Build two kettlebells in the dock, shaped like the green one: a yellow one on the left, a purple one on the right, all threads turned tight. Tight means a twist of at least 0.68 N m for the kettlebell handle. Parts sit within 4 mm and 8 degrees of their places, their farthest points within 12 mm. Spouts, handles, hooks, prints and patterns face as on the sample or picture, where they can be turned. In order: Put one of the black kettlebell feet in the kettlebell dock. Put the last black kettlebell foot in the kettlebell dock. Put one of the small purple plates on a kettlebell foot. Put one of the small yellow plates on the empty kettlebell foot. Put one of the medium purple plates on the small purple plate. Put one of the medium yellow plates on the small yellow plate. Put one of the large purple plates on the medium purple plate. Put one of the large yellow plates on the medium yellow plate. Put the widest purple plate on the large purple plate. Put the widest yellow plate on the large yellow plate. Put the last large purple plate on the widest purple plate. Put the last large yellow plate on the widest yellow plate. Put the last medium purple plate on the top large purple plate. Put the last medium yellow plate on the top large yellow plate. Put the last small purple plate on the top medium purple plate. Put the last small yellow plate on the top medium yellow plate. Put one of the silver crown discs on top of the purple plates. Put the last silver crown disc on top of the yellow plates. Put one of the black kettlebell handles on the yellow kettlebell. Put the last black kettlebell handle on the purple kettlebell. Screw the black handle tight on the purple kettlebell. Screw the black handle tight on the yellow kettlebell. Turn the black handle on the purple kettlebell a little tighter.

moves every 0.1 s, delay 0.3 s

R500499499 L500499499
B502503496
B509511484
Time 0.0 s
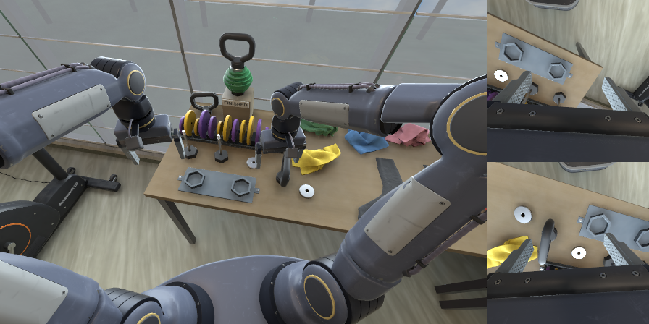C553 R527630346500600500401500484110e566535289 L444610336500600500401500484110e423533262

B518522468
B526532452
B533540440
B539546431
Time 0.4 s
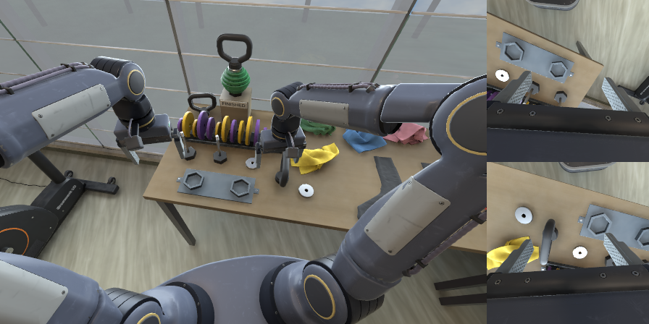C553 R526630347500600500401500484110e565535290 L444610336500600500401500484110e421534263

B542549426
B541548427
B540546429
B535541438
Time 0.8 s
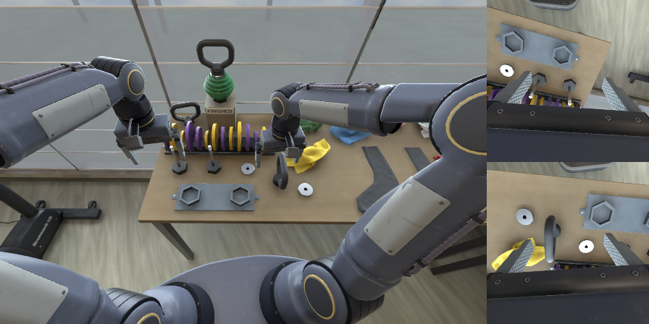C553 R527630346500600500401500484110e566535289 L444610336500600500401500484110e423533263

B528533451
B519524465
B510513480
hold
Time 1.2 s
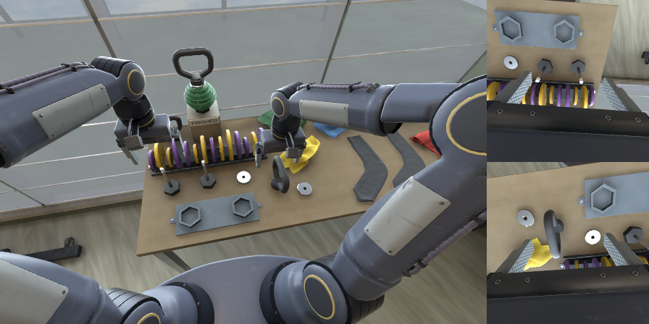C553 R527630346500600500401500484110e567535288 L444610335500600500401500484110e423533262

hold
hold
hold
hold
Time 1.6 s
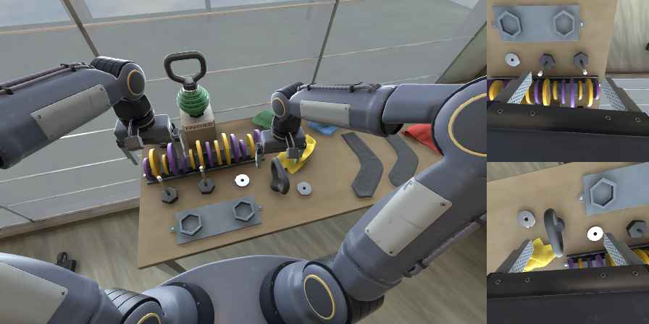C553 R527629346500600500401500484110e566535288 L444610335500600500401500485110e423533262

L500500499
hold
hold
R499500499500500500460 L499500498
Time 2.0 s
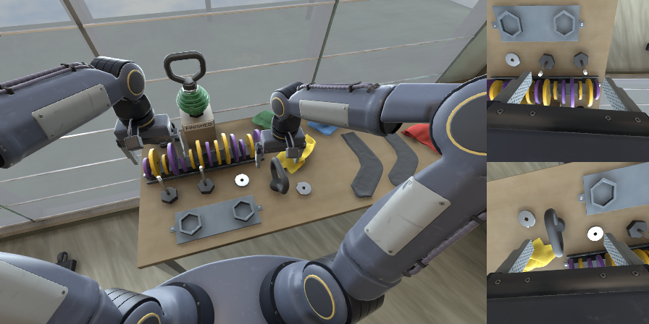C553 R527630346500600500401500484110e566535289 L444610336500600500401500484110e423533262

R492501501500499500460 L492501496
R481503502500497500460 L481502492
R466506505500495500460 L466504486
R453509507500494500460 L453507481
R444511509500493500465 L444508478
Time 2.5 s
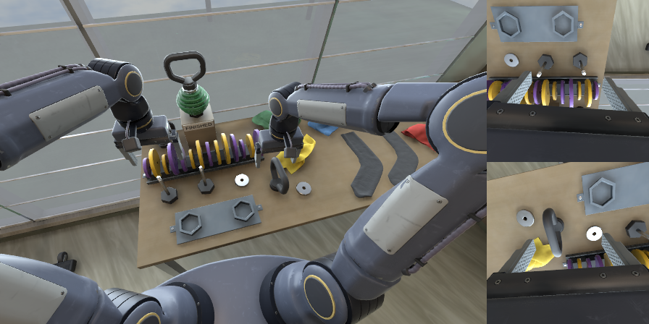C553 R523630347500600500402500482089e564536291 L441611334500600500401500484110e421533260

R441512509501493500500 L442508476
R440512509501492500500 L440508475
R441512509501492501500 L441509475
R440512510500492501500 L441509476
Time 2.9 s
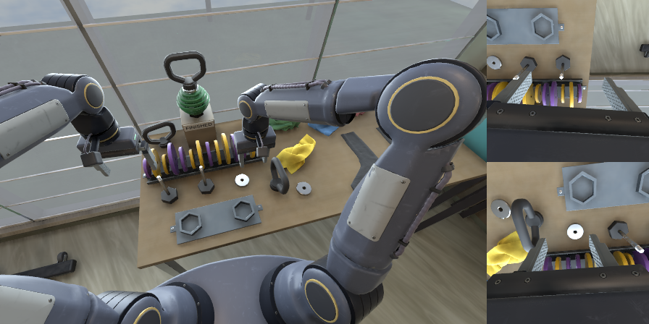C553 R502635351501600500404500473050e552540303 L419614326500600500401500484110e418533251

R439513510500492501500 L441509476
R445512509500493500500 L444508478
R453511507501494500500 L448507479
R468512505501496501500 L460505483
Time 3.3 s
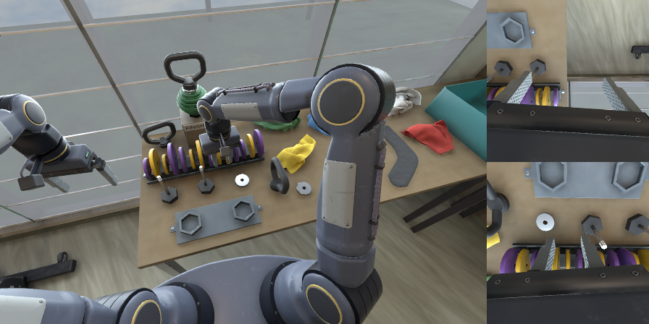C553 R477640355500600499407500462040e535548314 L395618317501600500401501485110e418533246

R483513503501497501500 L474503488
R495508501 L488501494
hold
hold
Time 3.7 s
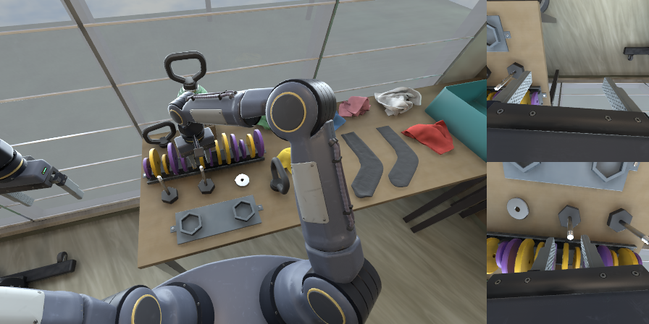C553 R463645358500600500410500456040e524555319 L378620310501600500401501484110e417534247

hold
hold
hold
R502499499 L502498499
R503499499 L503498499
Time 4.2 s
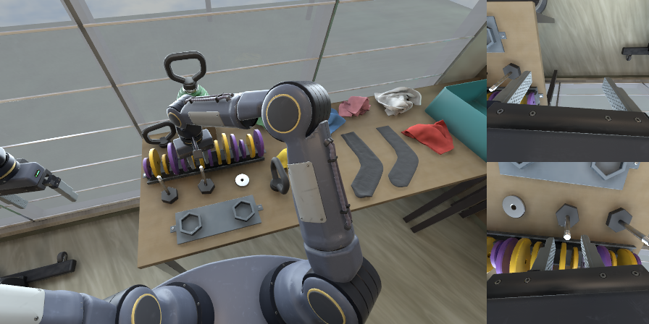C553 R462646358500600500410500456040e523556319 L377621310500600500401500484110e416534248

hold
hold
hold
R500508499
R500518499
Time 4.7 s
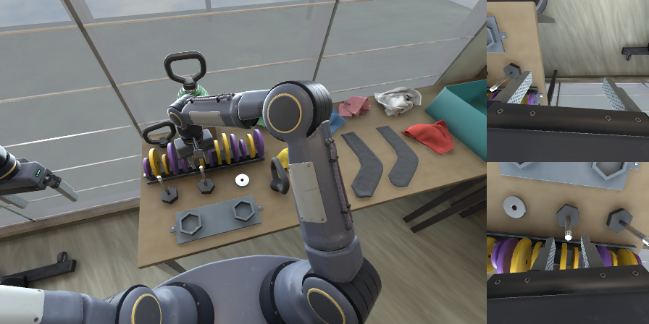C553 R463646358500600500410500456040e523555319 L377620310500600500401500484110e416534248

R500527499
R501530500
R501528500
R501521500
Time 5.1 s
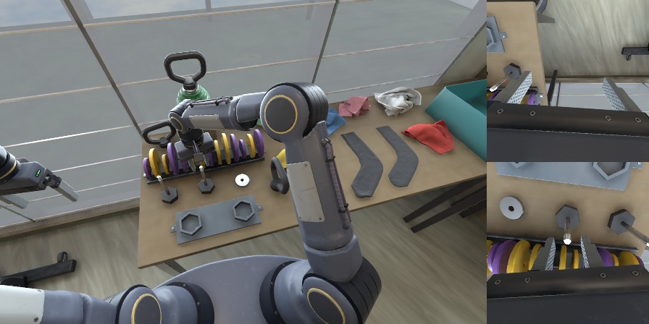C553 R462652358500600500410500456040e522558320 L377620310500600500401500484110e416534248

R501511499
hold
hold
hold
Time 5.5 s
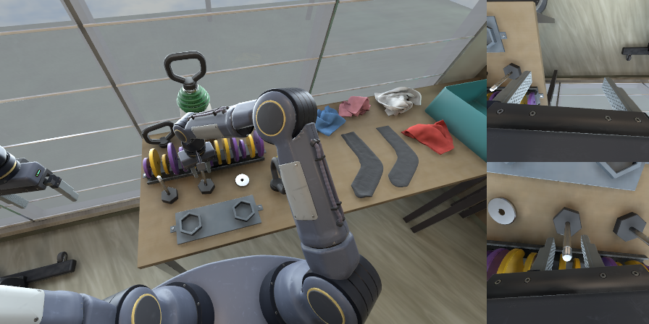C553 R462662358500600500410500456040e519562323 L377620310500600500401500484110e417534247

R501499499500500500460 L501499499500500500460
L501499499500500500460
L501499499500500500460
hold
L501499499500500500460
L501499499500500500460
L501499499500500500463
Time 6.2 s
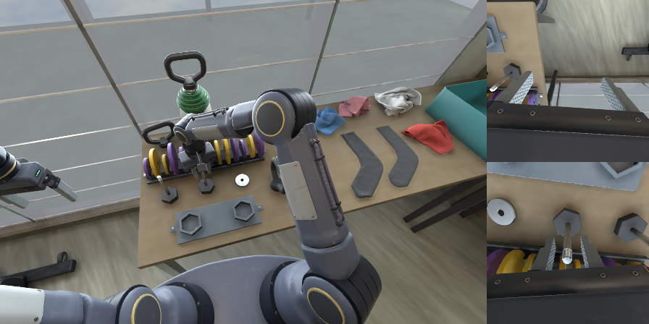C553 R462662358500600500410500456024e519562323 L377620310500600500401500485092e416534248

hold
hold
hold
R501494499 L505500502
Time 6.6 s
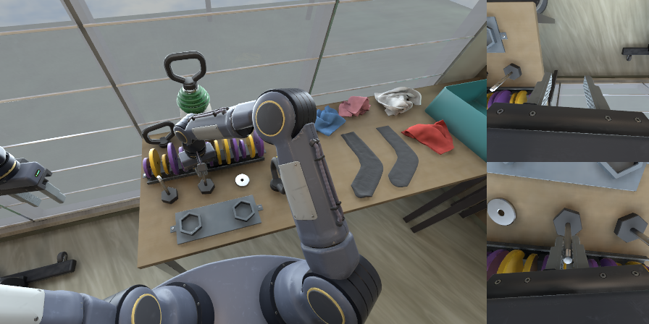C553 R462662358500600500410500456012e519562323 L377620310500600500401500485041e416534248

R502484499 L511503507
R508475494500502501500 L521508514
R520472486500505501500 L532513522500499500500
R535474475500508500500e532471483 L542516529
R548480467500511500500e539467477 L547519533
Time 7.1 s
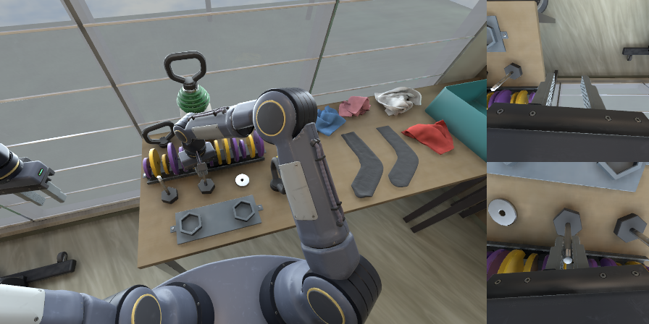C553 R463659357500600500410500456012e521559321 L380622312500600500401500484041e416534249

R556485462500513500500 L548520534501499501500
R558488460500514499500 L548521535
R552491463500512499500 L547520534501499500500
R545497468500511500500 L547520535
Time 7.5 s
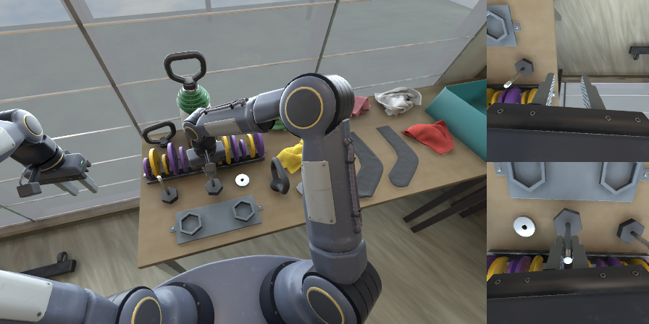C553 R478650347499600500405499468012e536546311 L396629324500600499401500483041e416535258

R533506478500508500500 L545519533500499500500
R518514487 L542519531500499500500
R506514495499501499500 L532518524
R501507498 L519517514
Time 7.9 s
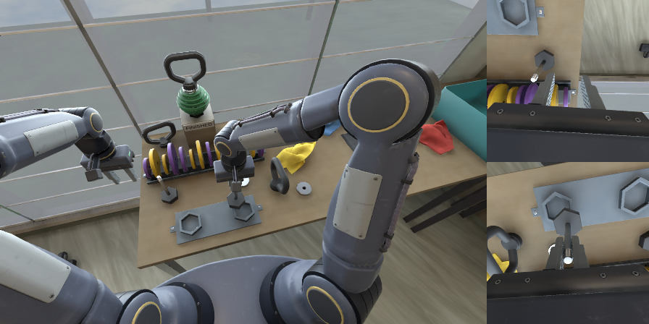C553 R498649333499600501401500485012e548538301 L415638339500600500402500482041e419538274

L508512505
hold
L501500499
hold
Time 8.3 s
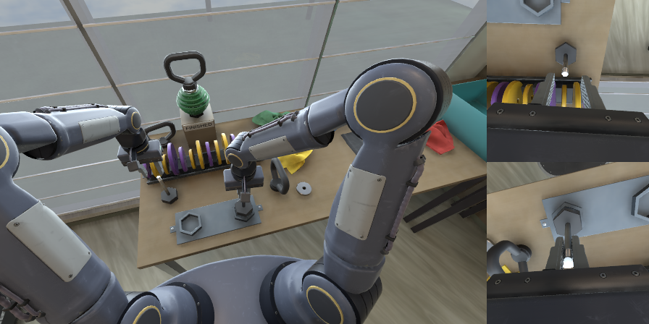C553 R501654330501600500401500486012e547539302 L426645347500600499402500481041e423541283

hold
R501498499
hold
L499500499
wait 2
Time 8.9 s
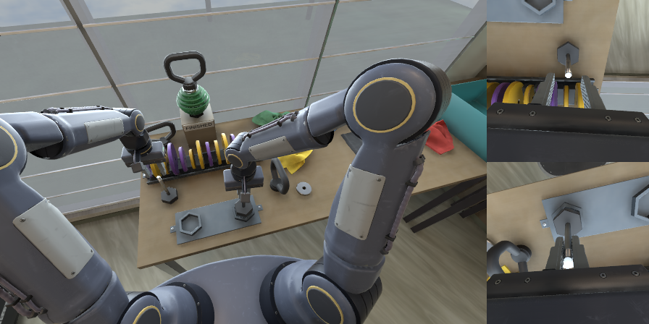C553 R501654330501600500401500486012e547539302 L427646347500600500402500481041e423541284

hold
R499499500501502501500 L500508498
R499500500501503501500 L500517499
R499503500 L500527499
R500506499500501500500 L500530500
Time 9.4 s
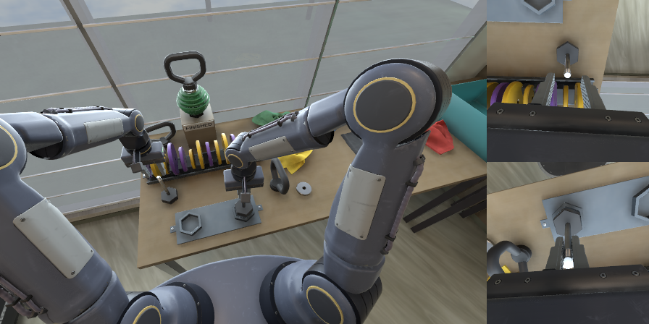C553 R501654331500600500401500486012e547539302 L427646347500600500402500481041e422542284

R500507499 L500527499
R501508498 L501521498
R501508499 L501511498
R500508499
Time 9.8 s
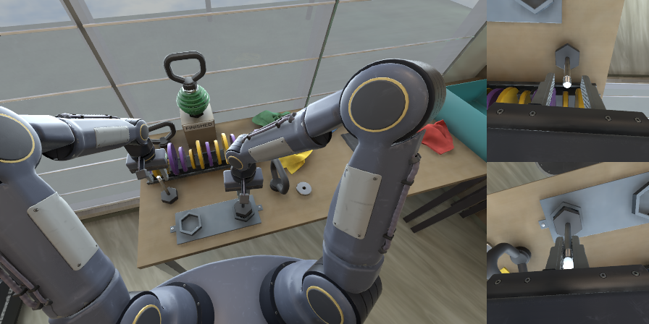C553 R500657331500600501401500489012e545540303 L426657347500600500402500481041e422546291

hold
R500499499
hold
hold
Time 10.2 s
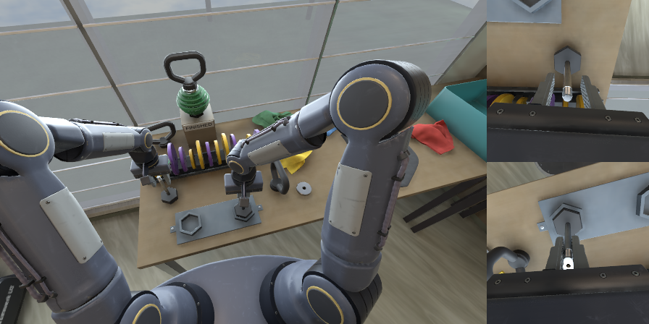C553 R500660331500600501401500489012e543541305 L426662347500600500402500481041e422547292

hold
hold
R499498499
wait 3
R499501499500500501510 L500500499500500500460
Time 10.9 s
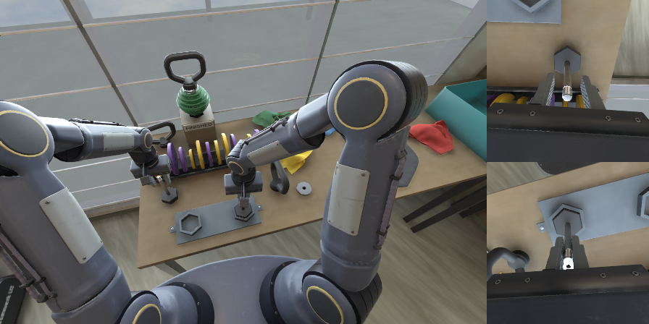C553 R500660331500600501401500489012e543541305 L426662347500600500402500481041e422547292

hold
hold
L500499500
R501500499
hold
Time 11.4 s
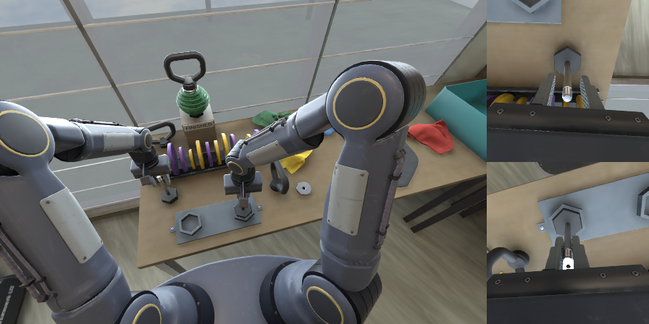C553 R500661331500600501401500489022e542541306 L426662347500600500402500481024e422547293

R501499499
hold
R501494499 L500494499
R501486499 L501486499
R500474501 L506477494
